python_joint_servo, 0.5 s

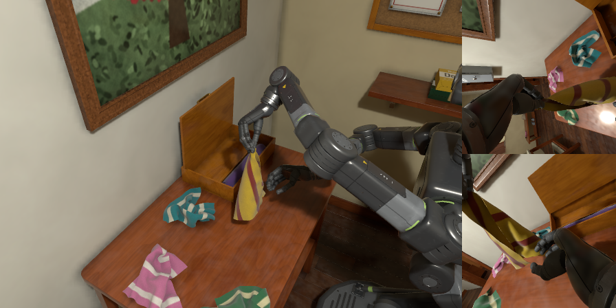R joints 59 29 -76 115 -1 -52 143, 502 73 160, 29 90 -34, 95 -30 0, 26, tips 15 27 124, 21 67 125, 4 69 125, -12 69 122, -27 71 109. L joints 121 4 -102 55 72 -115 52, 565 140 356, -33 49 -81, -88 -47 7, 0, tips 15 -45 125, 20 -56 127, 3 -47 126, -12 -47 122, -28 -49 109. Torso joints 262. Camera 237 894 982, 37 -69 -62, -88 -47 0
right.servo_j([1.029, 0.511, -1.318, 2.016, -0.021, -0.907, 2.493])
right.gripper.move(0.026)
right.move_thumb(0.015, 0.027, 0.124)
right.move_index(0.021, 0.067, 0.125)
right.move_middle(0.004, 0.069, 0.125)
right.move_ring(-0.012, 0.069, 0.122)
right.move_little(-0.027, 0.071, 0.109)
left.servo_j([2.103, 0.068, -1.783, 0.968, 1.264, -2.015, 0.899])
left.gripper.move(0.000)
left.move_thumb(0.015, -0.045, 0.125)
left.move_index(0.020, -0.056, 0.127)
left.move_middle(0.003, -0.047, 0.126)
left.move_ring(-0.012, -0.047, 0.122)
left.move_little(-0.028, -0.049, 0.109)
torso.move(0.262)

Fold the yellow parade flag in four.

right.servo_j([0.853, 0.370, -1.271, 1.924, -0.316, -0.913, 2.616])
right.gripper.move(0.028)
right.move_thumb(0.015, 0.025, 0.124)
right.move_index(0.021, 0.068, 0.125)
right.move_middle(0.004, 0.069, 0.126)
right.move_little(-0.027, 0.070, 0.109)
left.servo_j([2.103, 0.068, -1.784, 0.967, 1.264, -2.015, 0.898])
left.move_thumb(0.017, -0.070, 0.115)
left.move_index(0.019, -0.039, 0.120)
left.move_middle(0.004, -0.041, 0.122)
